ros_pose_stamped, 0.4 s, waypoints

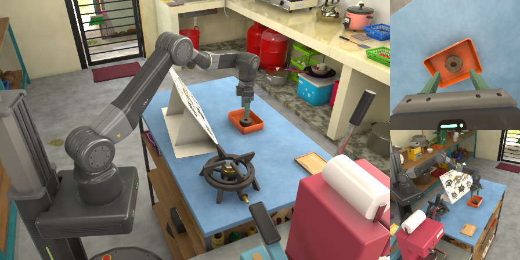R 635 426 86, 0 0 -100, -2 -100 0, 72. Base. Camera 374 -816 839, 2 82 -57, 100 -5 -3
pose: {position: {x: 0.6349, y: 0.4257, z: 0.0856}, orientation: {x: -1.000, y: 0.008, z: 0.000, w: 0.001}}
gripper: {position: 0.0717}
base: {forward: 0.0000, left: 0.0000, turn_left: 0.000}

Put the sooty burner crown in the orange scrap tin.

pose: {position: {x: 0.6060, y: 0.4036, z: 0.1202}, orientation: {x: -1.000, y: 0.008, z: 0.002, w: 0.000}}
gripper: {position: 0.1097}
base: {forward: -0.0002, left: 0.0000, turn_left: 0.000}
